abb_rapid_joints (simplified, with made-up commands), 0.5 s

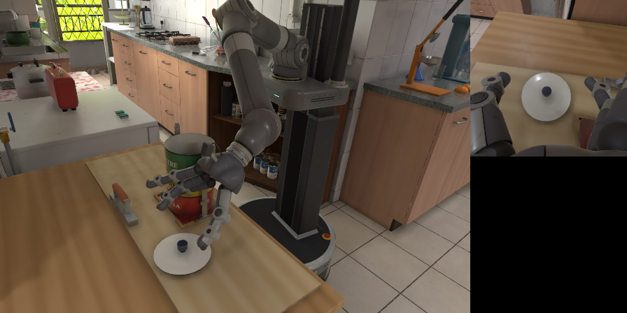R joints -22 65 44 83 74 -61 39, 693 539 110, 79 21 -57, 26 -97 0, 133, tips 0 -80 176, 30 125 157, 0 76 178, -30 126 156. Torso joints 791. Camera 861 1076 559, -42 -78 -46, -89 45 4
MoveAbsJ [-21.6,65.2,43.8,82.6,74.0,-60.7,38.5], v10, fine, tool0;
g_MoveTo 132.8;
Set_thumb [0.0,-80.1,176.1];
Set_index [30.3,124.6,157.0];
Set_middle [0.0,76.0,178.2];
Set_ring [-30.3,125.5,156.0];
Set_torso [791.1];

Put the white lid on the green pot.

MoveAbsJ [-22.2,66.9,42.9,81.8,72.4,-60.6,39.9], v40, fine, tool0;
g_MoveTo 98.9;
Set_thumb [0.0,-66.3,176.2];
Set_index [30.3,124.1,157.6];
Set_middle [0.0,53.1,178.1];
Set_ring [-30.3,124.3,156.5];
